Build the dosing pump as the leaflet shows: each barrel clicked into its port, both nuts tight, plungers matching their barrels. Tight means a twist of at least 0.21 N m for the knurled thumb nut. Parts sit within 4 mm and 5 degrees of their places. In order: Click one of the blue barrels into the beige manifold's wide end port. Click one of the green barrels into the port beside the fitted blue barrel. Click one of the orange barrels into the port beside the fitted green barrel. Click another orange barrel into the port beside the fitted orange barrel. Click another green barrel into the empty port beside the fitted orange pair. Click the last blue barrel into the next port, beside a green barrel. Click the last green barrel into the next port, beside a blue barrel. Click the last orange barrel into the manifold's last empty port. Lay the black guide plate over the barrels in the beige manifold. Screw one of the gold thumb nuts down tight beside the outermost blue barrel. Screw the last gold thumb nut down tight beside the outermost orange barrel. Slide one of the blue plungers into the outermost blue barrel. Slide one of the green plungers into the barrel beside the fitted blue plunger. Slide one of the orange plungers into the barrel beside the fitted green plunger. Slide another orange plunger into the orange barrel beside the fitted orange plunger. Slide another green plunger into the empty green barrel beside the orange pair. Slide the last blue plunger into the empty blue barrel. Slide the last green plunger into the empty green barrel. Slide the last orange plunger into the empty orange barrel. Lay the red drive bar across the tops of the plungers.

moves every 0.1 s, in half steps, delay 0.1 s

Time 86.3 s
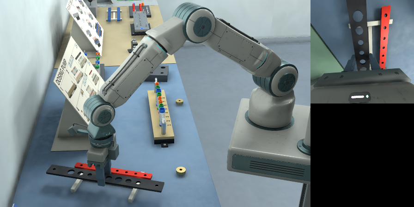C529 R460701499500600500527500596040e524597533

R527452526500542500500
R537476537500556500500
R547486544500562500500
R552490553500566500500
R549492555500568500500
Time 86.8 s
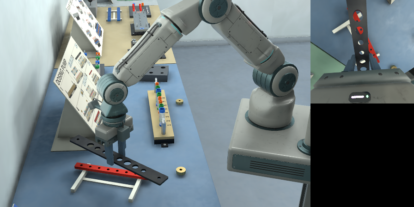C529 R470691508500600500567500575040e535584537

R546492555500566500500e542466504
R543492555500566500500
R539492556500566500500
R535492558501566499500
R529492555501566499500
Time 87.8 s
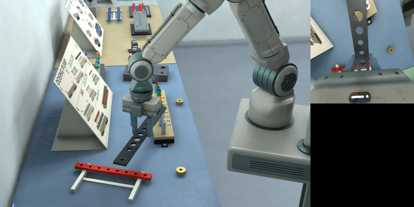C529 R488688536500600500591500459040e552570542

R508492553500566500500e510496499
R507494554501566499500
R505494555501566499500
R502492561501566501500
R502492564501564501500
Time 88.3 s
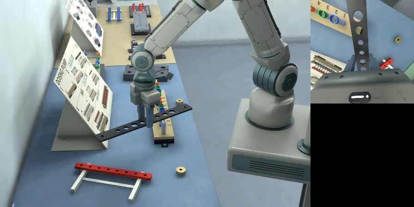C529 R490687551501600500549500413040e554569543

R504494562500564500500
R504494560500566500500
R502494561500566500500
R504492562500566500500e492504500
R504492562499566501500
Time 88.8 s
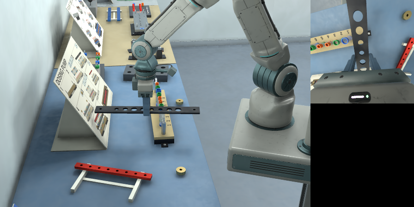C529 R491685568501600500489500401040e553569545

R504492560500566503500
R504492562501566501500
R502492564500564500500
R502494564500564500500
R505494572500564500500e473514503
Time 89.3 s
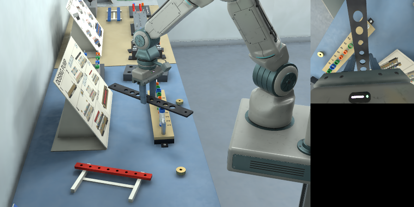C529 R491684584501600499433500426040e549571546

R503494577501564501500
R502496569501566501500
R504502557500564500500
R503506538500554500500
R501510521501540501500
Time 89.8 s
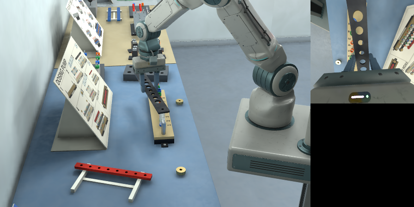C529 R492684602501600499403500477040e541575548

R501510510501522501500
R501508504
hold
R500502500
hold
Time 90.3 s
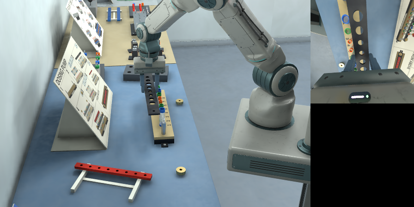C529 R492686604500600499400500491040e538577548

hold
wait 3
R511502500499502484500
R524506502501504469500
R527510502501504463500e454548477
R528510501503502465500
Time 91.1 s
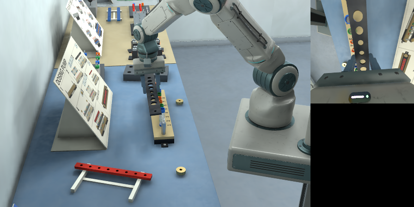C529 R495687604511599499401511492040e534581546

R524508502502500468500
R518508502502498470500
R513508502
R508508500500500494500
R507504499
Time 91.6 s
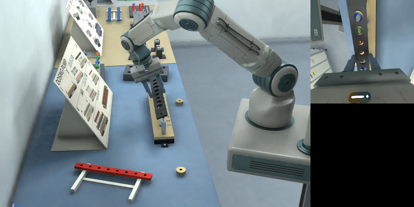C529 R500690604537593501407537493040e525591543

R504504502
R504502502500500503500
R506500500
R506498500500500506500
R503500500500500508500
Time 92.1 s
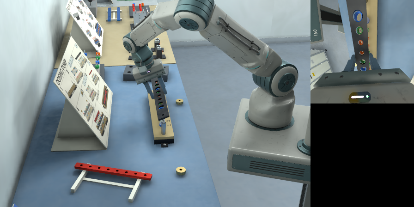C529 R502691604536593500407536493040e526591543

R503500500498500516500
R501502501498500521500
R500502500498500524500
R500504500499500525500
R497504500498500527500
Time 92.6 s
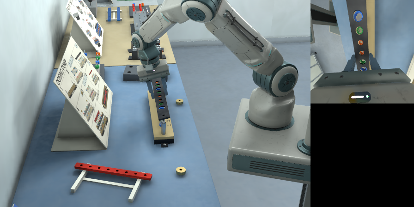C529 R502691604521598499402521493040e531584545

R497504500498500527500
R499506501499500520500
R500506500500500511500
R499502499500500506500
hold
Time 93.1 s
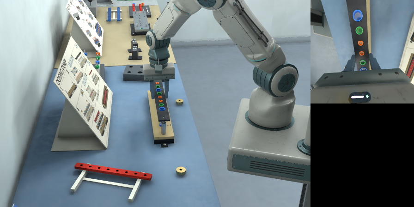C529 R501693604501600498400501493040e538577550

hold
hold
R500506500
R501512501
R501516501
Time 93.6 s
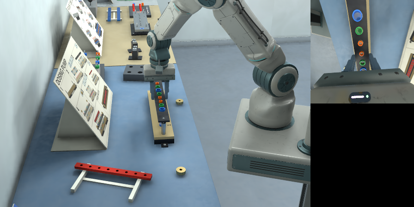C529 R501694604500600498400500493040e539577551

R500514500e486510500
R500510500
R500506500
hold
hold
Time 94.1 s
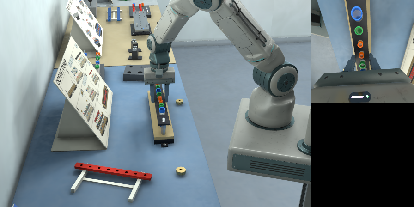C529 R501697604500600498400500493040e536579551

R500500500500500500514
hold
hold
hold
R500498500
R500484500
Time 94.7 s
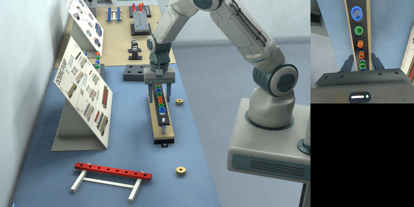C529 R501697604500600498400500493054e536579551

R502466496500498500500
R503446480500488500500
R507438463500472500488
R512452448500440500500
R512474440499410499500
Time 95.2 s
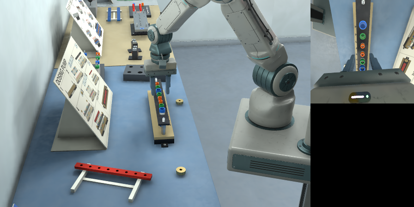C529 R502685599500600498403499477042e545572549

R514492427500398497500e556472505
R514500413501396499500e552476500
R517508402500400500500e547480500
R519516400500406500500
R520522399500412500500
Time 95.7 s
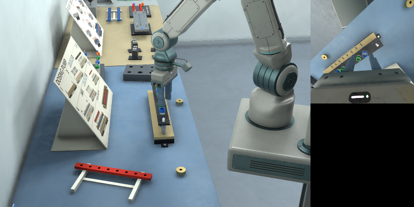C529 R507684577501600499460500408042e561564549

R519524397501414499500
R517526399500410500500
R517528399499402499500
R519526397499398499500
R519526397499396499500e497508473
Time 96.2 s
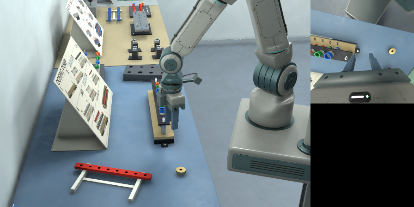C529 R512691549501600501545500411042e565563547

R520528399500396500500e494510467
R519528400500396500500e488512470
R517530404497402500500e483516470
R514534416497412500500
R510536444500444500500
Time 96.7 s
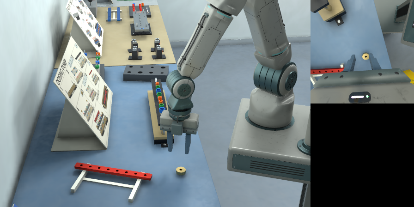C529 R517699523500600500599500484042e562566538

R505534476500476500500
R502524496
R501514501
hold
hold
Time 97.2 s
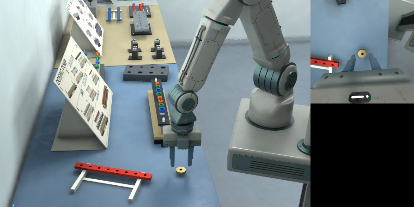C529 R518706518500600500600500503042e557570533

R499500501
hold
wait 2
R500512500
R501526501
R500532503
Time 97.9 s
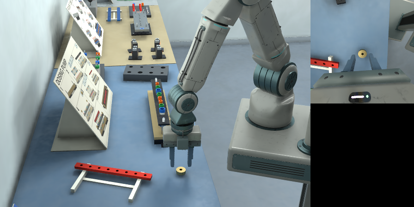C529 R518707518500600500600500502042e556571533

R499530501
R500522500
R500512500500498500500
hold
hold
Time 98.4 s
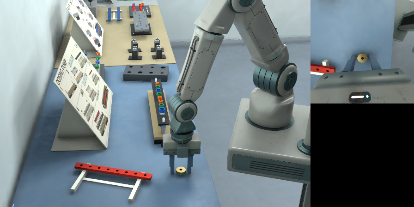C529 R518713518500600500600500503042e551575531

R500500500500500500460
R500500500500500500460
R500500500500500500471
hold
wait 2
R500484500
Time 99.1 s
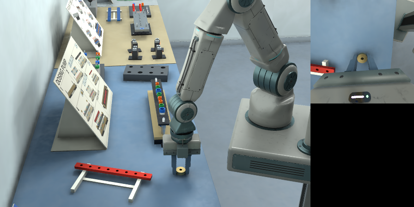C529 R517713518500600500600500503029e551575531

R500464500
R500436506
R497414514500498500500
R493412531500478500500
R490424548500456500500
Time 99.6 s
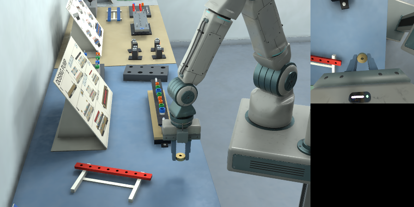C529 R517698520500600500600500506029e560568537

R484440567500430500500
R480454579500410500500
R479466588500406500500e520486547
R479474594501410501500
R478476597501418501500
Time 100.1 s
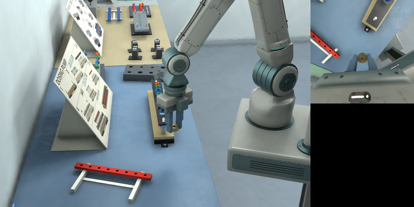C529 R512685540499600499571501570029e569561554

R479478594501428501500
R485486563501450501500
R492494529501472501500
R495498513501482501500
R497498511500484500500
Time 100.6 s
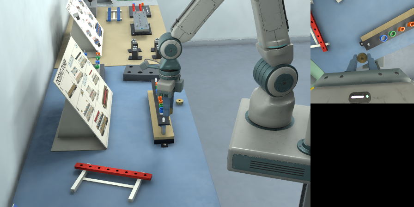C529 R508681557498600499531501595029e571560561

R498498513500484500500
R498500513500484500500
R497500511500484500500
R497500511500484500500e495500513
R498498513500484500500e496500523
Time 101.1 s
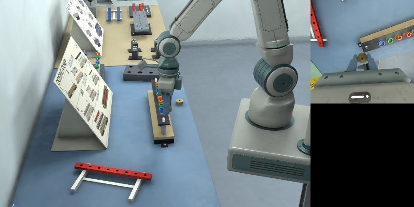C529 R508681560498600499516501599029e570560562

R500500514500484500500e496502531
R498500513500484500500e497502538
R497500511500482500500e496504545
R498502510499480499500e494506552
R498504507497478500500e493508554
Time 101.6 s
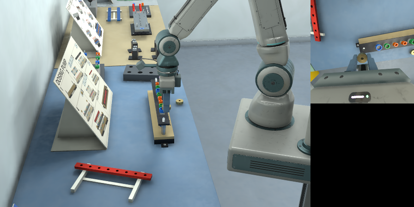C529 R507681563499600499500501600029e569560571

R497506506499484501500e493506539
R499508501
hold
hold
hold
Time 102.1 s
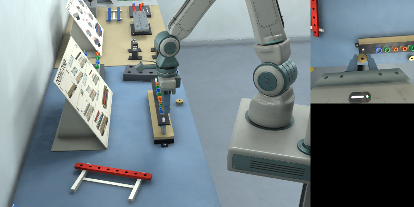C529 R507682564498600498491501600029e568562579

hold
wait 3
R494510503e487508518
R490522504e475514526
R490528504e471514522
R496526501
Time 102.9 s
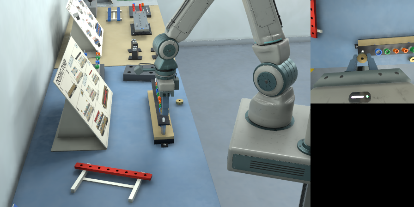C529 R505686565498600498491501600029e565563582

R499522501
R499520501
R500518500
R501514499500504500500
R500508500501524499500
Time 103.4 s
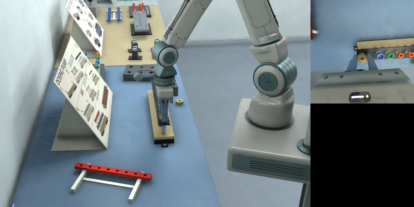C529 R505691565498600498491501600029e560566584

R501502501500548497500
R501500501500580497500
R501500501501604499500
R503500503501614499500
R503500503500614497500
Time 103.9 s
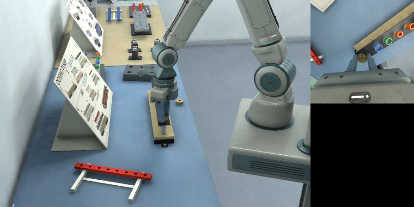C529 R505692565498600500554501584029e559565580

R503500503500616497500
R503500503502616496500
R503500503502616496500
R504500504500616497500
R504500504500616497500
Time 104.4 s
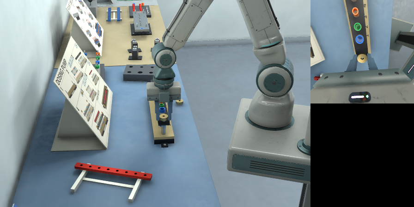C529 R505692565500600500600500492029e558564573

R504500504502616496500
R504500504502616496500
R504500504500616497500
R504500502499616496500
R504500502499616496500
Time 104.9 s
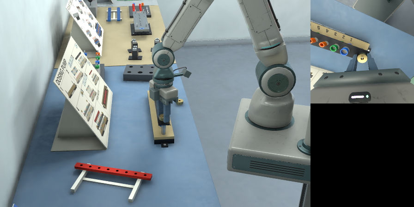C529 R505692565501600499541499409029e558564567

R503500503500614497500
R503500503500614497500
R503500503500616497500
R503500503500616497500
R501500504500616500500
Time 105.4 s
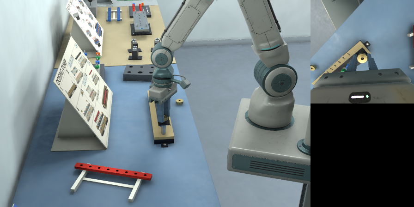C529 R505692564501600497439499421029e558564562

R501498504501616499500
R500498503500616497500
R500498503499616499500
R498498504500616500500
R500498506501616499500
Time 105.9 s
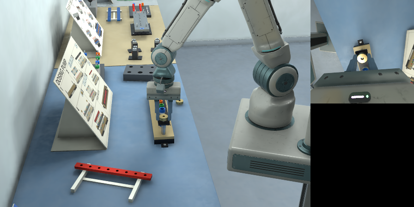C529 R505692564500600496401500516029e558565557

R500498506501616499500
R500498506501616499500
R498498507500616500500
R498498507500612500500
R498496507500592500500
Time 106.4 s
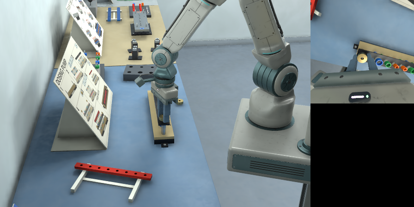C529 R505692564498600498467502594029e558565549

R498496507500566500500
R498496507500536500500
hold
hold
R498496504501476499511
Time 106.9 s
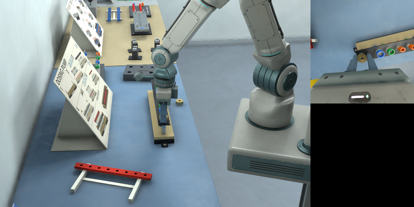C529 R505693564498600498507502600029e558566545

R500496500500448500500
R501498499500418500500
R501500499501396501500
R499500499501386501500
R500500497500384500500
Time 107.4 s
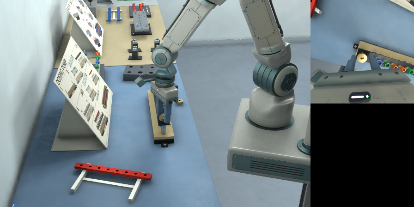C529 R505692564498600498444501583040e559565550

R501500499500384500500
R501502499500384500500
R503500500500384500500
R500500500500386500500
R501500501499386501500
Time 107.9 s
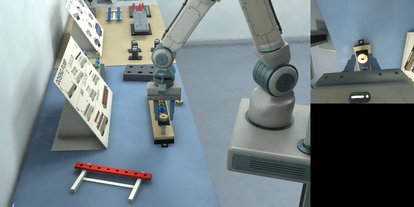C529 R505692564500600497400500490040e558564557

R501500501499384501500
R501500501500384500500
R500500500500386500500
R500502500500386500500
R501500501500384500500
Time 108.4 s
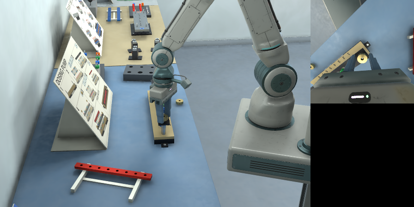C529 R505692564502600498461498408040e558564563

R501500501500384500500
R500500500499386501500
R499500501499386501500e501500513
R500500503500384503500
R500500500500384503500
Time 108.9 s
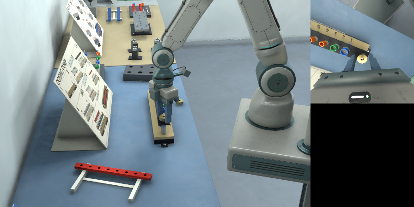C529 R505692565502600499562498422040e558564568

R501500501499386501500
R500500500500386500500
R500500500501384501500
R499500501500384503500
R499500501499386501500
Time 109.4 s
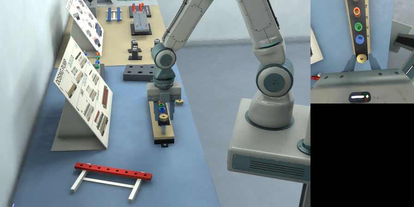C529 R505692565500600501598500518040e558565573

R500500500499386501500
R499500499499384501500
R500500500499384501500
R500500500500388503500
R500500500500410503500e501504518
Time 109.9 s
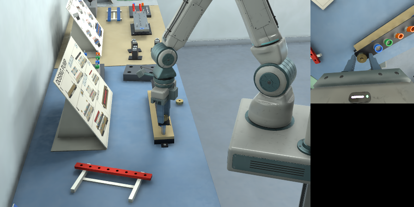C529 R505692565499600499531501595040e558566581

R500500497499434501500
R499500499499464501500
R500500500500492500480
R500500500500524500500
R500500500500550500500
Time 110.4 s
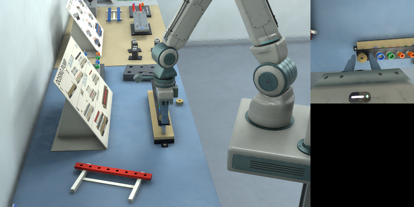C529 R505692565498600499493501600040e559566585

R501500501500580497500
R501500501500604497500
R500500500501614499500
R500500503501614499500
R503500503500614497500
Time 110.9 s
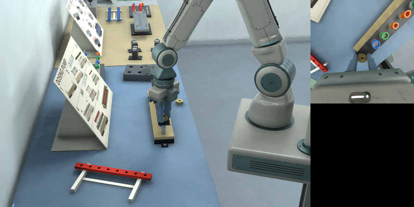C529 R505692565499600500571501571029e558565578

R503500503500616497500
R503500503502616496500
R503500503502616496500
R503500503502616496500
R504500502502616496500
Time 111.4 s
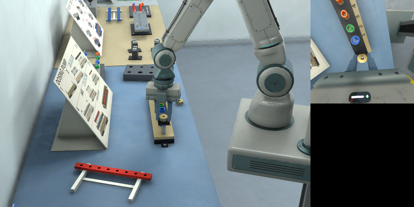C529 R505692565500600500596500471029e558565572

R504498502500616497500
R504498502500616497500
R506498500499616496500
R506498500499616496500
R506498500499614496500
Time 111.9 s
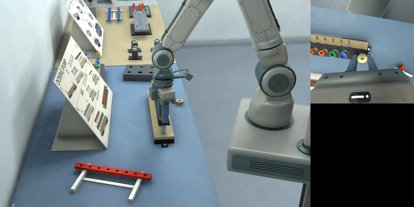C529 R505692565501600499520499402029e558564566

R506498500499614496500
R504498499499616496500
R504498499500616497500
R504498499499616499500
R503498497499614499500
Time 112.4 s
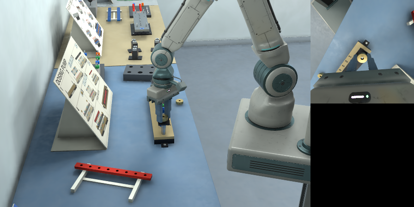C529 R505693565501600497424499436029e558565561

R503498497499614499500
R501498499499616499500
R501498499499616499500
R501498499499616499500
R501496499499616499500
